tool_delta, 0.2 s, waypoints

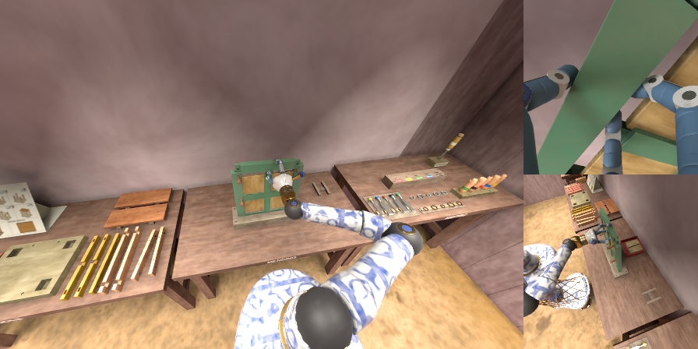R 69 545 633, -21 3 98, -3 100 -4, 44, tips 0 -42 147, 18 15 143, -20 15 144. Base. Head -10 43. Camera 942, 0 68 73, 100 0 0

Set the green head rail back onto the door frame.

R500500499499500501498t500499500i501500500m499500500 B500500500
